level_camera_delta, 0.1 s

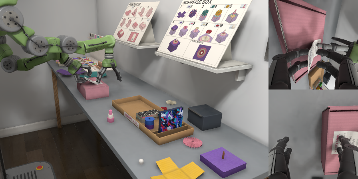R -165 452 1496, -2 100 -1, -90 -2 -44, 126, tips 19 -75 146, 18 78 145, -18 78 145, -18 -74 147. L -293 426 1445, 69 69 23, 62 -72 30, 17, tips 19 17 131, 18 -17 130, -18 -19 133, -18 17 130. Base. Camera 533, 0 33 95, 100 -1 0

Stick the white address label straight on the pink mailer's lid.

R500506499501500498496t500501501i500493503m500493503r500500500 L497499498500500500501t500499499i500500500m500501498r500500500 B500500500
